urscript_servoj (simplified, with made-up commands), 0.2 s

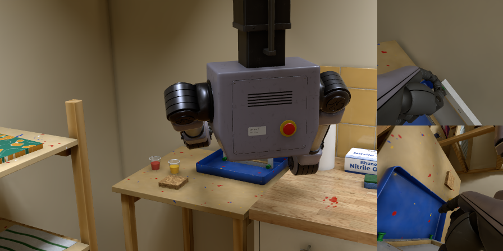R joints 28 -1 103 35 -100 -106, 599 -169 159, 67 2 -75, -25 95 -20, 69, tips 15 -11 123, 26 104 125, 5 44 74, -11 40 66, -27 37 59. L joints 51 -13 53 33 -66 45, 721 -35 183, -10 -91 -40, -91 -8 41, 0, tips 33 -78 94, 26 -110 121, 5 -40 64, -11 -38 59, -27 -36 54. Torso joints 591. Base. Camera -1398 396 837, 95 -12 -29, -14 -99 -4
right: servoj([0.4885, -0.0199, 1.7946, 0.6180, -1.7512, -1.8418])
right: rq_move(70)
right: set_thumb([0.015, -0.011, 0.123])
right: set_index([0.026, 0.104, 0.125])
right: set_middle([0.005, 0.044, 0.074])
right: set_ring([-0.011, 0.040, 0.066])
right: set_little([-0.027, 0.037, 0.059])
left: servoj([0.8874, -0.2336, 0.9191, 0.5700, -1.1511, 0.7880])
left: rq_move(255)
left: set_thumb([0.033, -0.078, 0.094])
left: set_index([0.026, -0.110, 0.121])
left: set_middle([0.005, -0.040, 0.064])
left: set_ring([-0.011, -0.038, 0.059])
left: set_little([-0.027, -0.036, 0.054])
set_torso([0.591])
set_base([0.000, 0.000, 0.0000])

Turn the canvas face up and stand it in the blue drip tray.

right: servoj([0.4374, -0.0545, 1.8651, 0.6505, -1.7989, -1.8226])
right: rq_move(79)
right: set_thumb([0.010, -0.007, 0.123])
right: set_index([0.026, 0.105, 0.125])
left: servoj([0.8243, -0.2214, 1.0624, 0.5374, -1.3096, 0.8439])
left: set_index([0.025, -0.100, 0.125])
left: set_ring([-0.011, -0.038, 0.058])
left: set_little([-0.026, -0.036, 0.055])
set_base([0.000, 0.000, 0.0003])
